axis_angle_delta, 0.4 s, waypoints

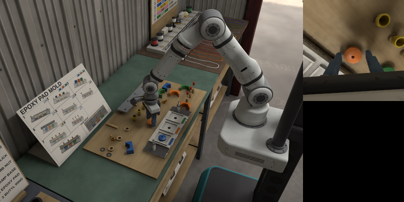R 511 182 36, -1 0 -100, 73 -68 -1, 54. Base. Camera 96 1122 986, 31 -71 -63, -92 -40 0

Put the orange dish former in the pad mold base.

position: 0.0 0.0 0.0; gripper: 3.4
base: -0.1 0.0 0.0
